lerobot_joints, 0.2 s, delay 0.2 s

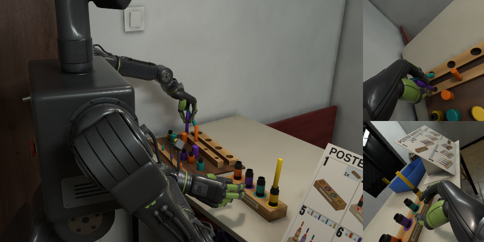R joints 31 -7 -85 85 132 109 -10, 441 87 845, 92 26 -28, 27 -96 -1, 32, tips 15 23 124, 23 70 126, 6 71 126, -10 40 66, -21 39 60. L joints 80 79 -97 71 91 -37 3, 502 593 855, 0 0 -100, -98 -17 0, 5, tips 14 -39 123, 24 -55 124, 5 -65 125, -9 -40 59, -21 -40 54. Torso joints 392. Base. Camera -63 -747 1405, 35 87 -36, 93 -37 2
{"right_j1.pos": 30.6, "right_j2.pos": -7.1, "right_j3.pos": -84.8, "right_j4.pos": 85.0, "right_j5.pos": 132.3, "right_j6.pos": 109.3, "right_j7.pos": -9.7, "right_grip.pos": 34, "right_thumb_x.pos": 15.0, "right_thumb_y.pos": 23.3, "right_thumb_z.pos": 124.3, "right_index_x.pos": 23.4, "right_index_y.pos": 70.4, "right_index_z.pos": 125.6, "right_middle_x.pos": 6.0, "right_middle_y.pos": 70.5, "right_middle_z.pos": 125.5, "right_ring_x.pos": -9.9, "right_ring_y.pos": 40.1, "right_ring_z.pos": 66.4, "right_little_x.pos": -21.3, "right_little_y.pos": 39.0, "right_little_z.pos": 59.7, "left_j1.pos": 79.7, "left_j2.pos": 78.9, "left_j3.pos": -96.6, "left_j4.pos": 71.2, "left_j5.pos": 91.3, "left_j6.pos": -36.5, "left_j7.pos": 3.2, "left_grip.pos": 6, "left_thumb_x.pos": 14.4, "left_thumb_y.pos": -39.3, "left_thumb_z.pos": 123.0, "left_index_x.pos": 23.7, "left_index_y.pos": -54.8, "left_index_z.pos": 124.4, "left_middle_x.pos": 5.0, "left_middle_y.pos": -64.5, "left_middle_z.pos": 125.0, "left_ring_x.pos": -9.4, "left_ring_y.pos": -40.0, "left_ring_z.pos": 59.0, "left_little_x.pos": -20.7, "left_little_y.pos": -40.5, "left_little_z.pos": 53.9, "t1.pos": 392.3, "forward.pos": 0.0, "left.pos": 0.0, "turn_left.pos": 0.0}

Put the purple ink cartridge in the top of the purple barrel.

{"right_j1.pos": 30.6, "right_j2.pos": -7.1, "right_j3.pos": -84.8, "right_j4.pos": 85.0, "right_j5.pos": 132.3, "right_j6.pos": 109.2, "right_j7.pos": -9.6, "right_grip.pos": 34, "right_thumb_x.pos": 15.1, "right_thumb_y.pos": 23.0, "right_thumb_z.pos": 124.3, "right_index_x.pos": 23.4, "right_index_y.pos": 70.3, "right_index_z.pos": 125.6, "right_middle_x.pos": 6.0, "right_middle_y.pos": 70.7, "right_middle_z.pos": 125.6, "right_ring_x.pos": -9.9, "right_ring_y.pos": 40.1, "right_ring_z.pos": 66.5, "right_little_x.pos": -21.1, "right_little_y.pos": 39.0, "right_little_z.pos": 60.2, "left_j1.pos": 87.0, "left_j2.pos": 81.9, "left_j3.pos": -91.3, "left_j4.pos": 83.6, "left_j5.pos": 80.1, "left_j6.pos": -49.6, "left_j7.pos": 16.2, "left_grip.pos": 0, "left_thumb_x.pos": 15.2, "left_thumb_y.pos": -47.0, "left_thumb_z.pos": 120.7, "left_index_x.pos": 23.0, "left_index_y.pos": -51.8, "left_index_z.pos": 123.8, "left_middle_x.pos": 5.9, "left_middle_y.pos": -59.1, "left_middle_z.pos": 122.8, "left_ring_x.pos": -10.4, "left_ring_y.pos": -41.4, "left_ring_z.pos": 56.5, "left_little_x.pos": -21.0, "left_little_y.pos": -41.1, "left_little_z.pos": 51.3, "t1.pos": 392.3, "forward.pos": -0.1, "left.pos": 0.1, "turn_left.pos": 0.0}
